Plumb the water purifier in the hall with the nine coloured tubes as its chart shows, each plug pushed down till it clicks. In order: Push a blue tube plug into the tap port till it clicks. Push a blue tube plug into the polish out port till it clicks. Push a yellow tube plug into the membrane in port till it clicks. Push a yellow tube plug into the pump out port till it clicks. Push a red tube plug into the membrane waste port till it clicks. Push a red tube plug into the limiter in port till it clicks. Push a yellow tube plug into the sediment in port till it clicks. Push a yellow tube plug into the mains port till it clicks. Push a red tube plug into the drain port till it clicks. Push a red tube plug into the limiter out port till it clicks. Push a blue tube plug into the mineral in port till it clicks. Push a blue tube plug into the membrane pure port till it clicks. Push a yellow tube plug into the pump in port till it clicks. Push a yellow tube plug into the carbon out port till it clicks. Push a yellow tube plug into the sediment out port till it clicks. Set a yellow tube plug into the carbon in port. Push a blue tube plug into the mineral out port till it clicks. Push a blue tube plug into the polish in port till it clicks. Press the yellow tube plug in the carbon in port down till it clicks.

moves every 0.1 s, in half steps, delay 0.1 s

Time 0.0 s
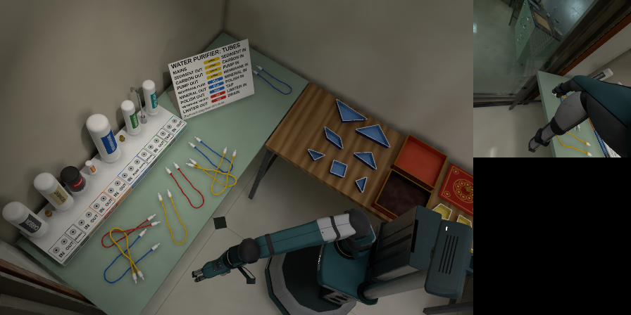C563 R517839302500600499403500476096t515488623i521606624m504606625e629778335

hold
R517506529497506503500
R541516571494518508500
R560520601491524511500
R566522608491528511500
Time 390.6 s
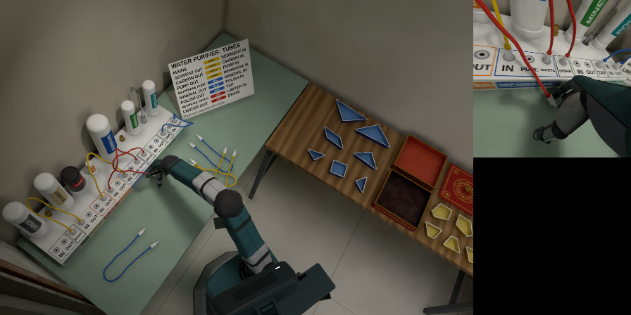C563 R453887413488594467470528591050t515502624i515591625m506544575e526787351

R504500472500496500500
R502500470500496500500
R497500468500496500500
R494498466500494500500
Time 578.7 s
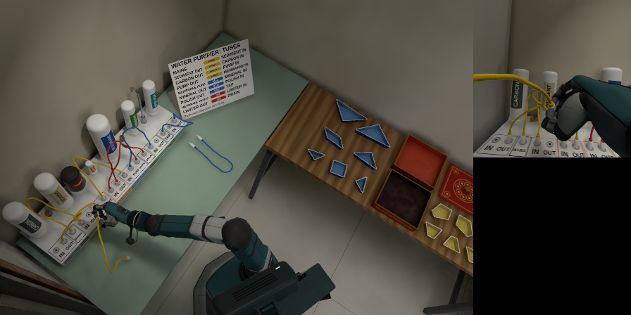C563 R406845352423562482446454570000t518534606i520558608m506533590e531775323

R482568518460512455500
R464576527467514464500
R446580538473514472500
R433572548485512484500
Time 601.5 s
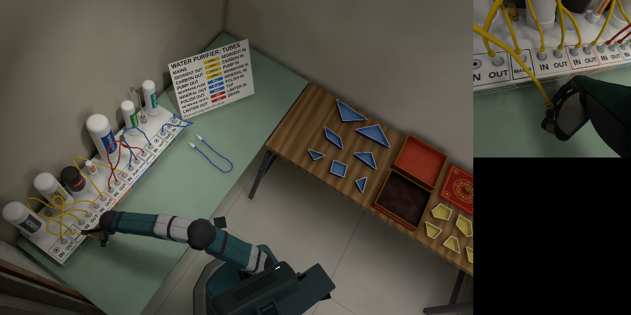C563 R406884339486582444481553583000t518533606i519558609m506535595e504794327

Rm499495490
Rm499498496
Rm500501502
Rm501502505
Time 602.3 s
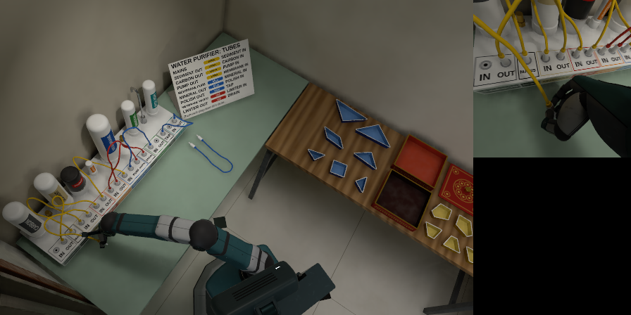C563 R405881337483582445474550583000t518533606i519558609m506533591e505792326

R487468468507486525500
R486470466507486523500
R482472466507486525500
R477472465507486525500
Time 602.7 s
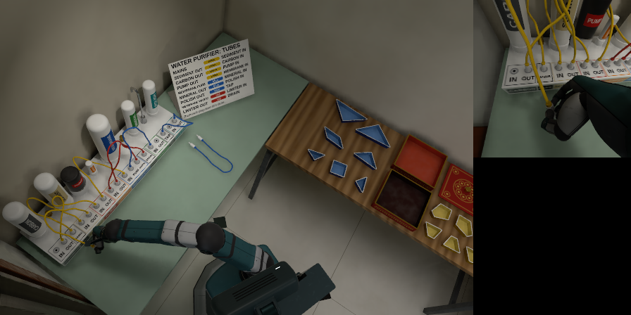C563 R402874330474581448458539582000t518533606i519558609m506533591e511787322

R472472467507486525500
R466474468507486525500
R460478470507488525500
R458484477505492526500
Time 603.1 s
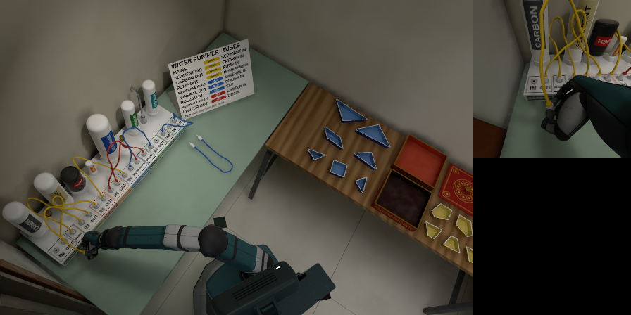C563 R395868323465579450444525579000t518533606i519558608m506533591e513785319

R458490485503496526500
R459498493501498527500
R454502501499502527500
R449506504498504528500
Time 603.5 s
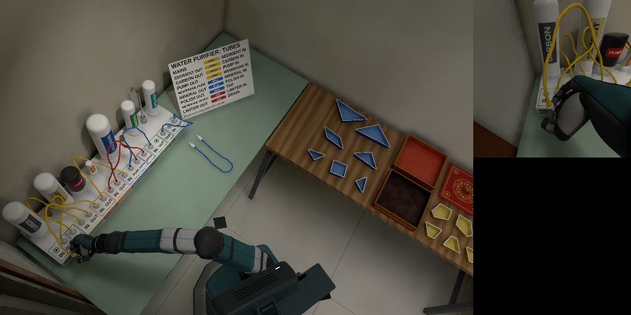C563 R384866321450571450438510578000t518533606i519558608m506533591e508788318

R448508509497504526500
R447508511496504522500
R450508514497504518500
R452508516497504511500
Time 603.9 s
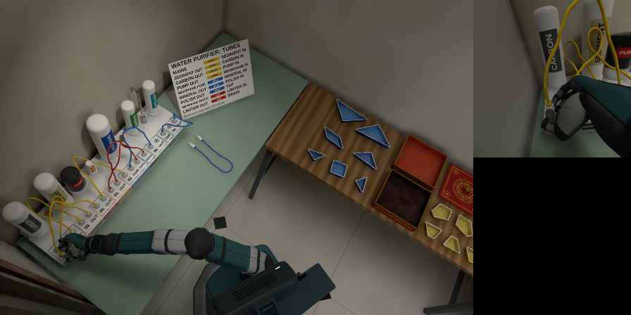C563 R373868322439562451439503579000t518533606i519558608m506533591e503793319

R456510519498504507500
R459516524499504504500
R467522524
R476524519
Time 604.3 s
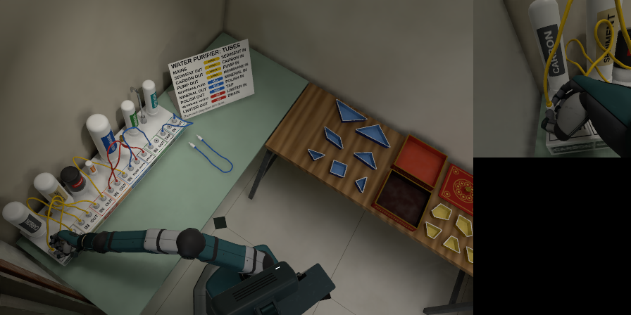C563 R364870326435559451441501581000t518533606i519558608m506533591e496801321

R487522512500502500500
R493516504
R498510499
hold
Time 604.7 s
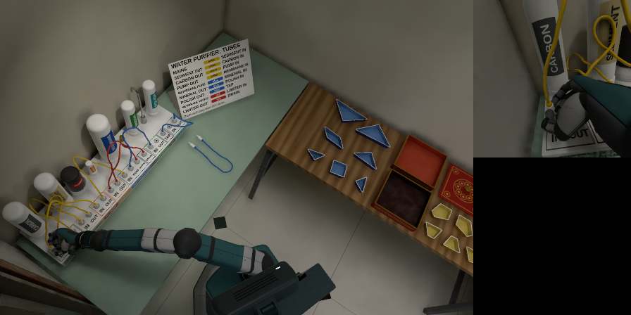C563 R361873329435559452441501581000t518533607i519558608m506532591e493806322

hold
hold
hold
hold
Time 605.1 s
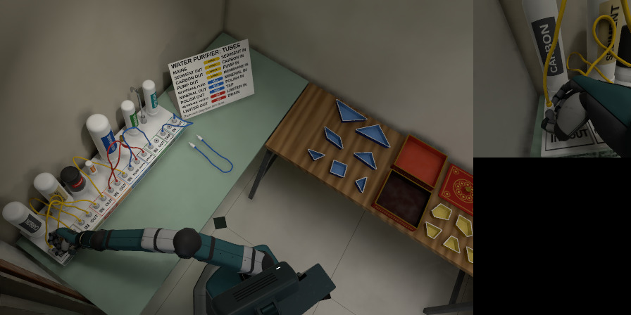C563 R361873329435559453442500581000t518533607i519558608m506532590e493806322

R500514492
R501522487
R499524488
R497522490498500499500
R495518491
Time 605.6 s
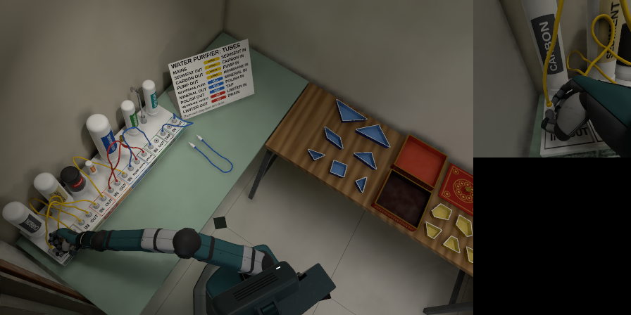C563 R361875329434559453441500581000t518533607i519558608m506533591e492807322

R495518491
R495518491
R497518490
R497518490
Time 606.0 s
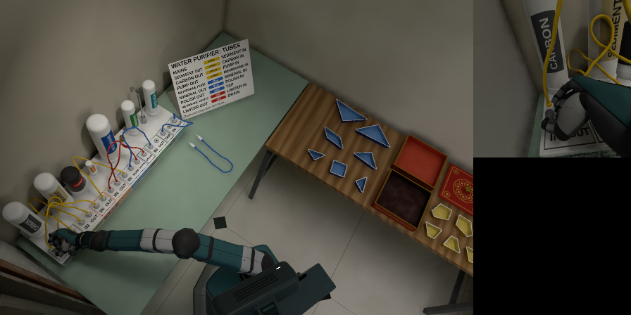C563 R361876329435559453441500581000t518533607i519558608m506533591e491808322

R499520490
R499522490
R499522490
R499520490
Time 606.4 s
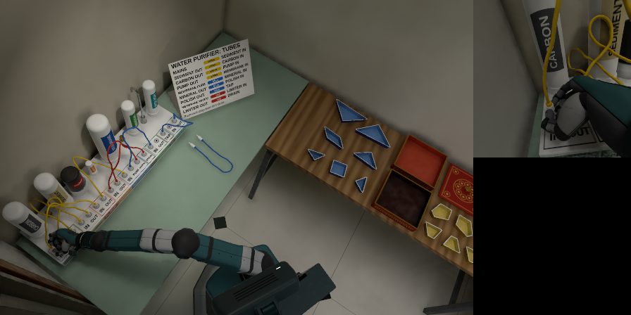C563 R361877329435559453441500581000t518533607i519558608m506533591e491808322

hold
hold
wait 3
R500508492
R498500492498500499500
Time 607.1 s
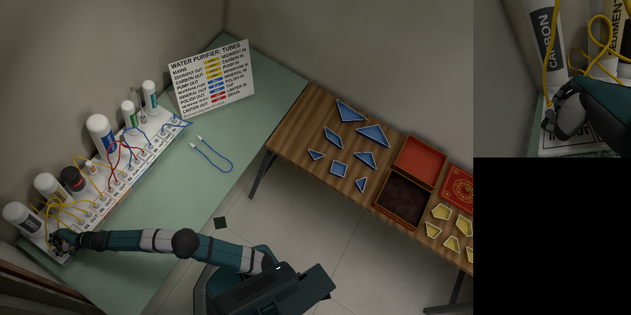C563 R361877329435559453441500581000t518533607i519558608m506533591e491808322

R497496488504496491500
R493494483512490482500
R491496482519484478500
R491498484520482476500
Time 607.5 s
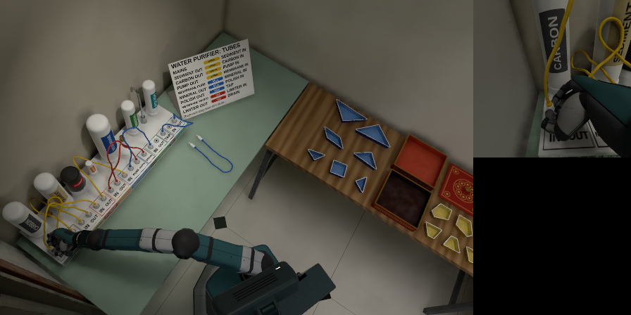C563 R360876328445570455436499577000t518533607i519558608m506533591e491809322

R494500487519484478500
R495502491515484481500
R498506492511488487500
R498504494506492492500
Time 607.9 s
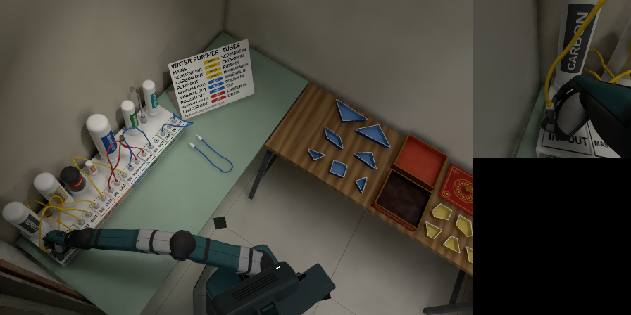C563 R359877327459581458428501570000t518533607i519558608m506533591e489812322

R499504498
R500502500
hold
hold
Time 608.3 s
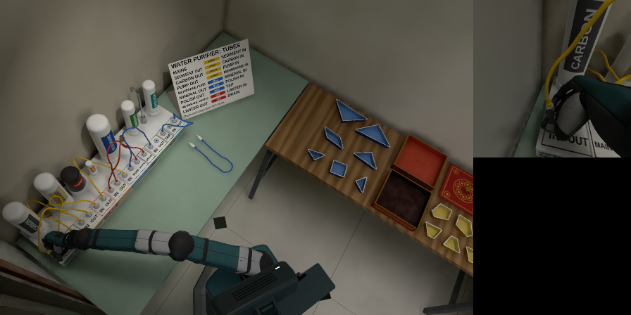C563 R359877326462583458427501568000t518533607i519558608m506533591e488814321

hold
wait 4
R501496502500500500500
R501494502
R501494504
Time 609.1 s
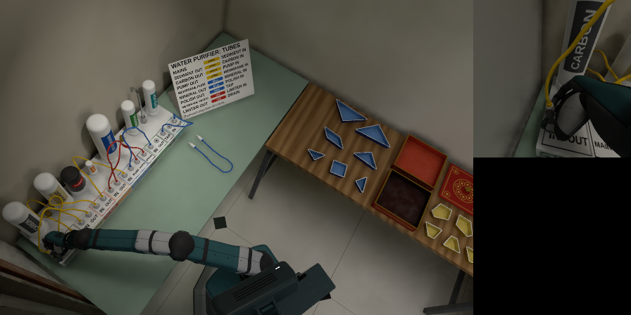C563 R359877326462583458427501568000t518533607i519558608m506533591e488814321

R502498506
R502502506
R501504504500500500500
R502504501
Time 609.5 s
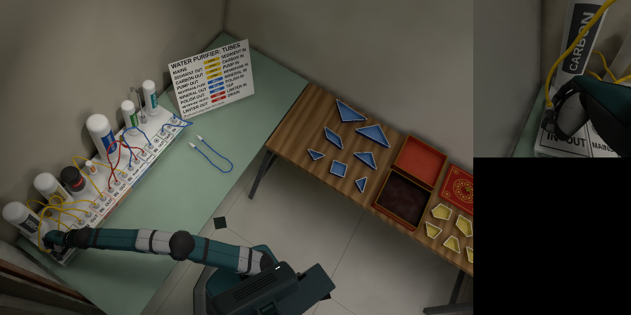C563 R360877327462583459427501568000t518533607i519558608m506533591e488813322

R502504501
R501504502
R501506502
R502504501
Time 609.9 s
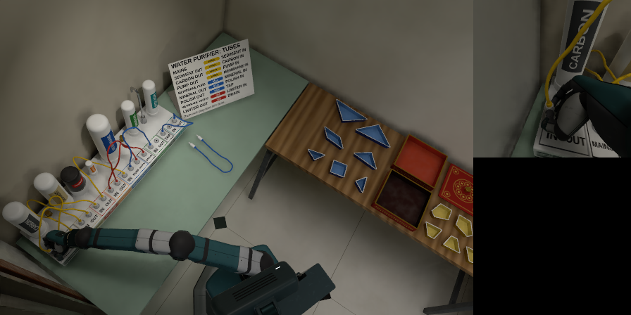C563 R360878327462583459427501569000t518533607i519558608m506533591e488814322

R502502501
hold
hold
hold
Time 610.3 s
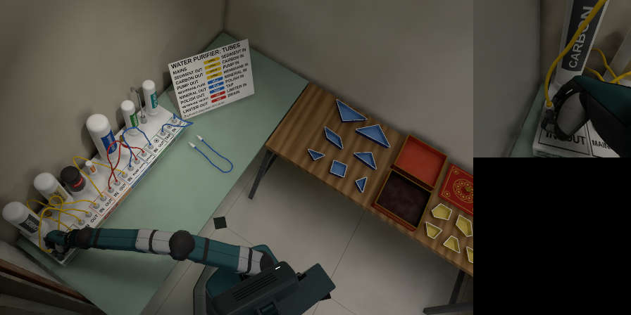C563 R360878327462583459427501569000t518533607i519558608m506533591e488813322

hold
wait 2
R502500501504498499500
R503500503505496496500
R504500505507494494500
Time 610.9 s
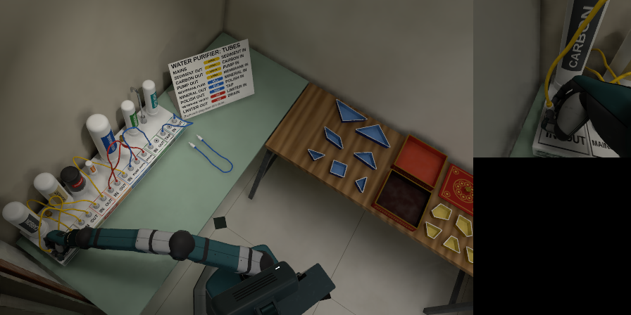C563 R360878327463583459427500568000t518533607i519558608m506533591e488813322

R505502505507494494500
R505504505507494496500
R505504505505494496500
R505506505505494495500
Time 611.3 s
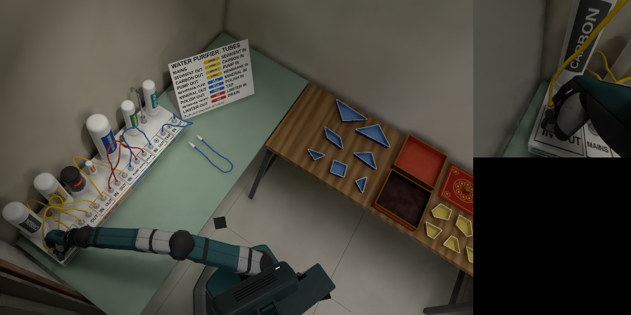C563 R361878328467586462424500565000t519533607i519558608m506533591e488814322

R505506505507494494500
R505506503507494494500
R505506503505494496500
R502506501503496497500
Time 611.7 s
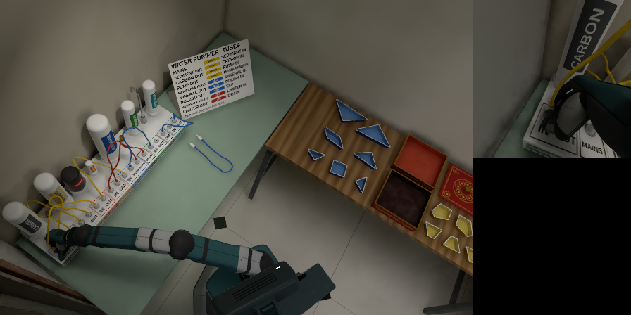C563 R362879329472589464421500562000t519533607i519558608m506533591e487814323

hold
hold
hold
hold
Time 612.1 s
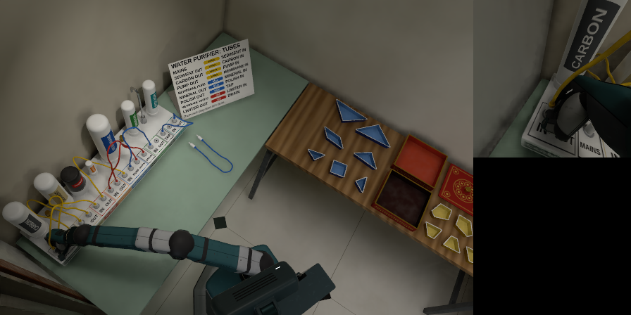C563 R362879330473590465420500560000t518533607i519558608m506533591e487815323

hold
hold
R501512498501498502500t499504499i500497499m500511483
R503518495503496503500t500508497i501493497m500509482
R503522497t501512494i502489494m500507485
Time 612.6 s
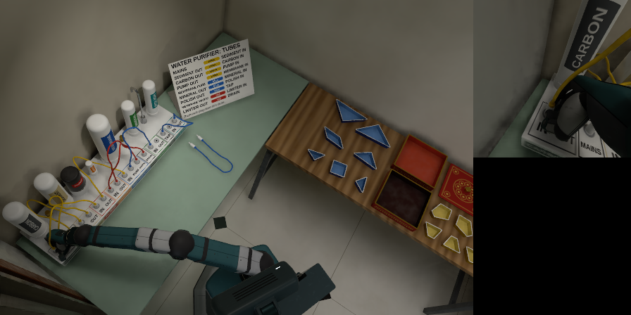C563 R363880330472590466419498559001t518533606i519558608m506540576e488814323

R503520497t502515492i503486491
R502522499500500500500t502516491i503484490m500500497
R502522499t501517491i503483489m500500497
Rt501516492i504483490m500500497
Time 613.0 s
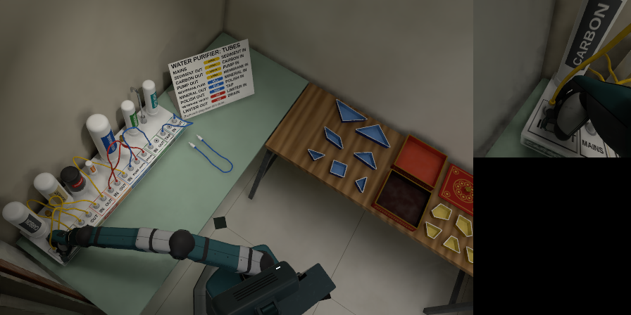C563 R363882330471590467419496559001t519534606i518559608m506542570e488814323

Rm500500497
Rm500500497
hold
Rm500501497
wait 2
Rm500501499
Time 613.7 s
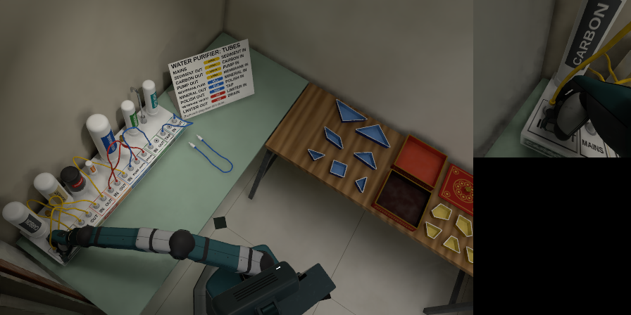C563 R363882330471590467419496559002t519534606i518559608m506543565e488814323

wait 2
R499506498m500501499
R499496498
R501494498
hold
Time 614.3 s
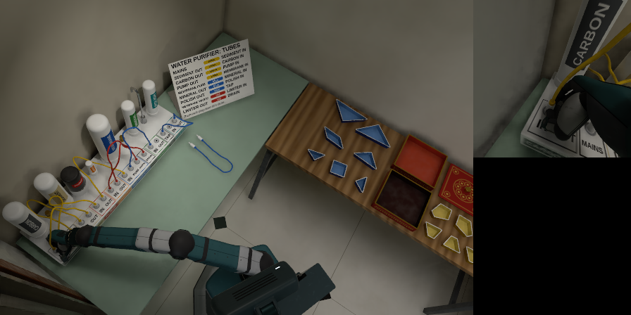C563 R363881330472590466419497559002t519534606i518559608m506544563e488814323

hold
Ri504482488m500501499
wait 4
Rt501511495i503488493
Rt500503499i501497499
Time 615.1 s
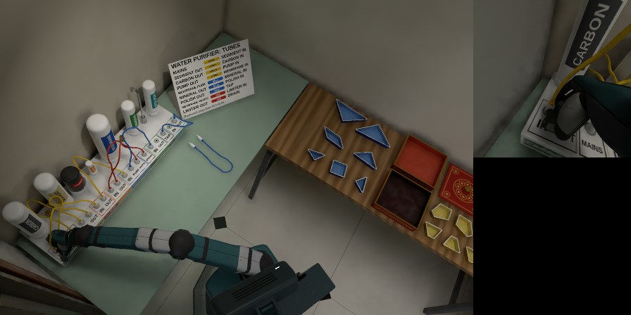C563 R363881330472590466419497559003t518534606i518559609m506545562e488814323

Rt500498500i499501500
Rt500496501i497503500
Rt500493500i498507499m500500501
Rt499491500i498510498m500499505
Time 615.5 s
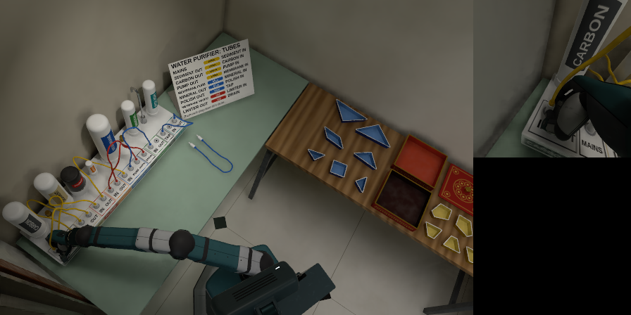C563 R363881329472590466419497559006t518532607i518561609m506545562e488814323

Rt499495500i499507499m500498507
Ri500503500m500498508
R501496502m500500506
R501486504i500499500m500500505
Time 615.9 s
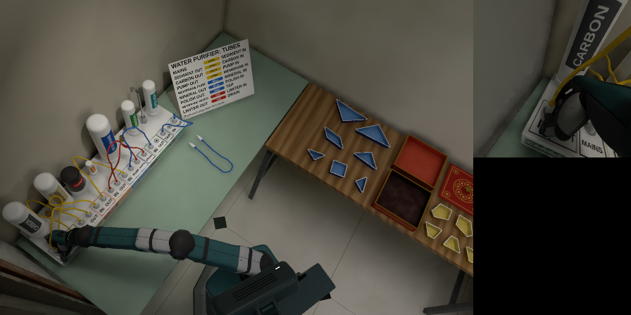C563 R363881329472590466419497559015t517526607i517569608m506543570e488814322

R504474505500502500500
R506460507m500500502
R516450504
R538438495
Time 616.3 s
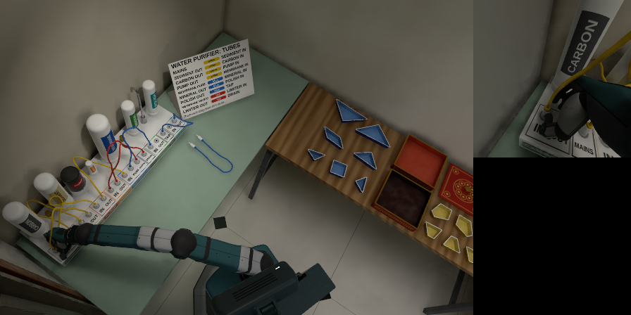C563 R364874331472590466420497560015t517526607i517568608m506543574e489811323

R563438480500498500500
R587452454500494500500
R600474442499492498500
R604488449499494498500
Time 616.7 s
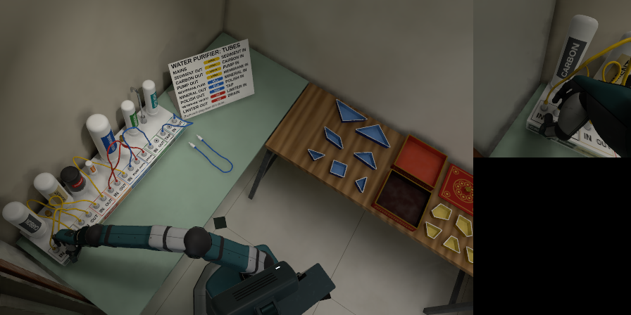C563 R379863324472590466418496558015t517526607i517568608m506543574e501796320

R600496478499498498500
R594502531498510499500
R587504579496520499500
R579506602496524501500
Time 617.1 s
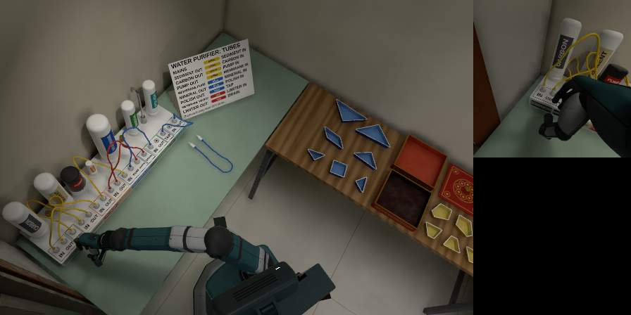C563 R399862325470589466420497560015t517526607i517568608m506543574e517782318

R575506608496526501500
R572504613496528501500
R574504614496528501500
R579504615496530501500
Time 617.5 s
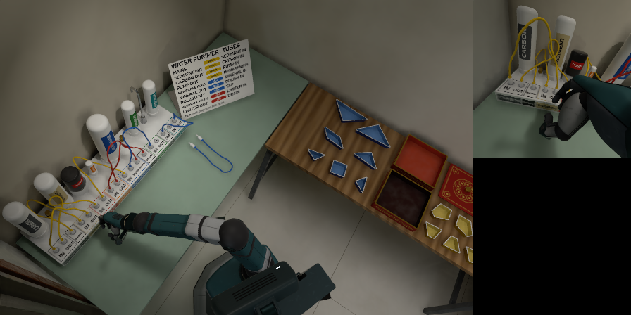C563 R415863347462587469433498575015t517526607i517568608m506543574e529776322

R580502612496530501500
R580502612497530503500
R580502612497530503500
R583502614497532503500
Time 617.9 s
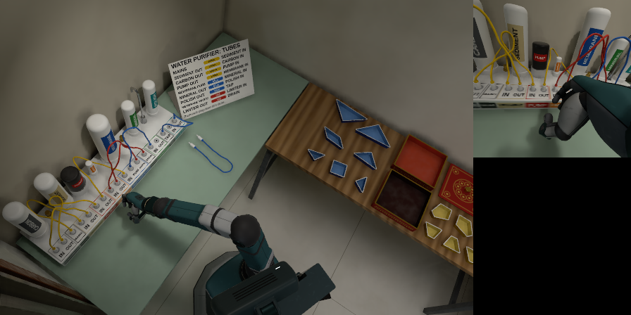C563 R431863369454585476451499587015t517526607i517568608m506543574e537773325

R583502614497532503500
R583502614497532503500
R583502614499532502500
R584502613499532504500
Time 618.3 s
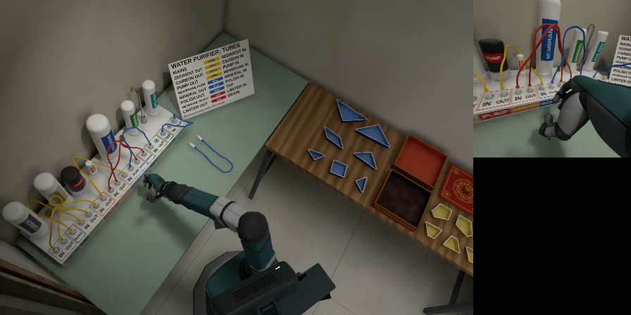C563 R447863392447583485472500596015t517526607i517568608m506543574e543772328

R586502613499532504500
R588502610499532504500
R588502610499532504500
R588502610499532504500
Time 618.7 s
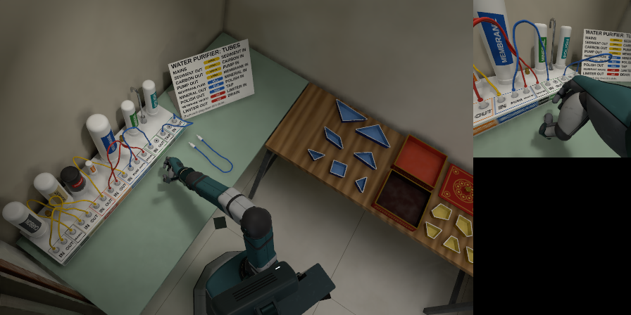C563 R464863414442581496495501600015t517526607i517568608m506543574e546772332

R586504611499532504500
R588510610499530504500
R587518608499528504500
R585532607499528504500
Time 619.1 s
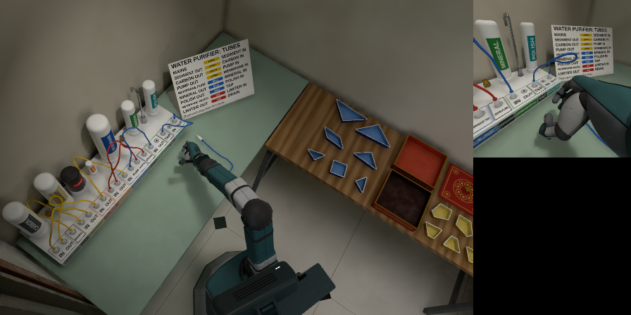C563 R483865439439579510519502598015t517526607i517568608m506543574e547775341

R582546603499526504500
R580560598501524504500
R579568594501522504500
R576572593502522506500
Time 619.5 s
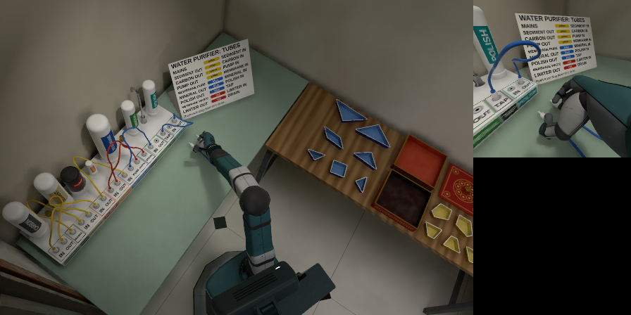C563 R496875457439577519534504594015t517526607i517568608m506543574e547780352

R567566581501518504500
R541542549501510502500
hold
hold
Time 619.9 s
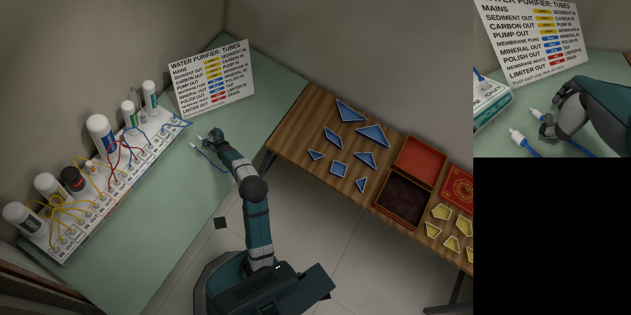C563 R506885470440576525543505590015t517526607i517568608m506543574e547788366

hold
hold
hold
R502500501
hold
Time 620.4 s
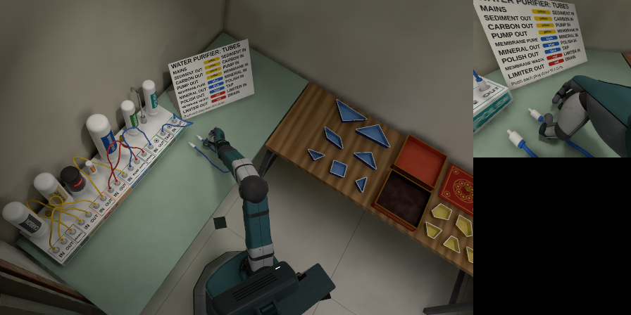C563 R507885470440576525543504590015t517526607i517568608m506543574e547788366

hold
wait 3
R494504502
R486508502
R484510502501498502500
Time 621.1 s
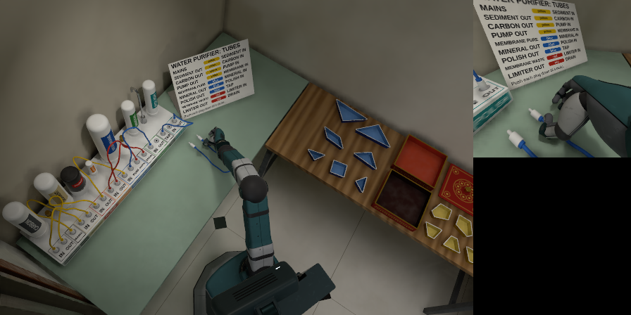C563 R506886470440576525543504590015t517526607i517568608m506543574e547789366

R484510502
R486510502502498499500
R486512502
R486512502500498500500
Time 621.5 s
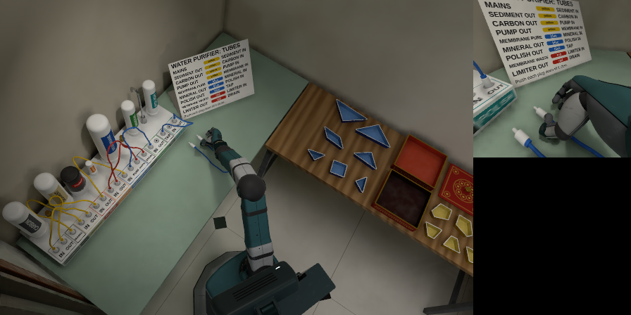C563 R503889471439576524541504591015t517526607i517568608m506543574e545791368

R488510503500498500500
R490510503
R490512503
R492514502
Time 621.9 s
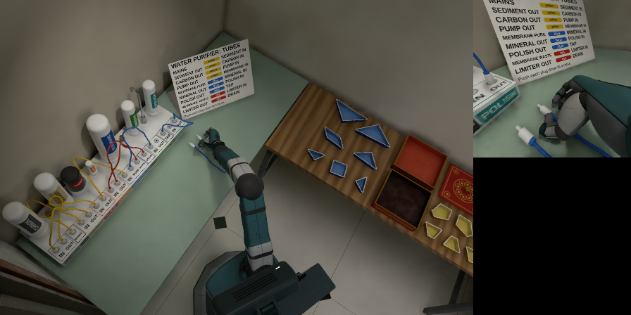C563 R500891471439575524540504591015t517526607i517568608m506543574e544793370

R492514502500498500500
R495514504
R495514504
R497514503
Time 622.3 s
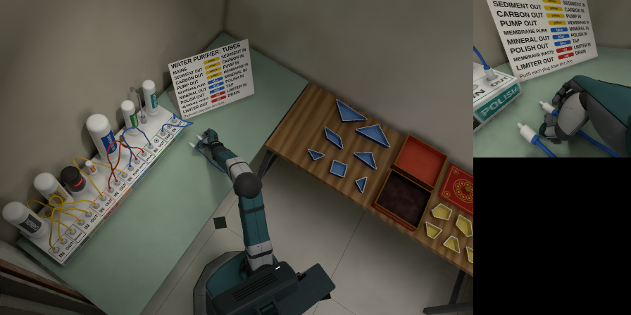C563 R499894472439576523540504592015t517526607i517568608m506543574e543794371

R497512503
R499508502
Rt500500499
hold
hold
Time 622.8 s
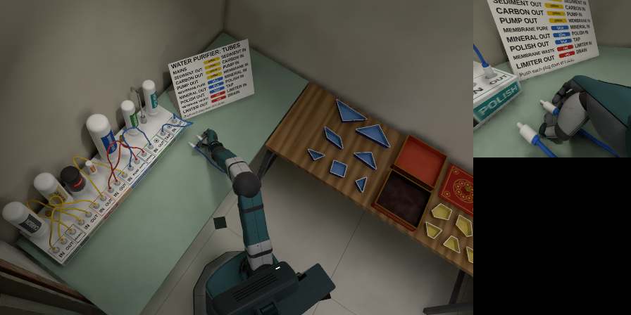C563 R499895473439575524540504592015t517526606i517567607m506543574e542796373

Rt500505500i500496501
hold
Ri500495500
Ri501495500
Rt501502500i501495500
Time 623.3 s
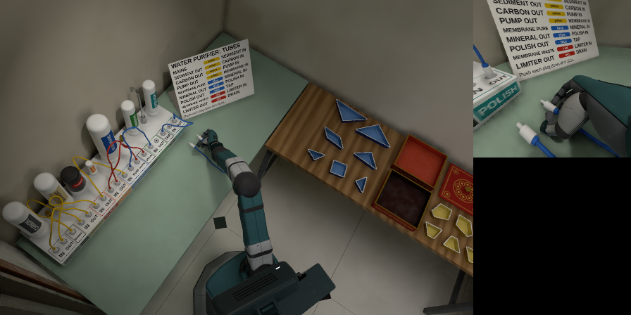C563 R499895473439575524540504592008t517530606i518563608m506543574e542796373

Rt500498500i500495500
Rt500500499i500498499
Rt501507496i501493496m500500497
R499504498t502515493i503489493
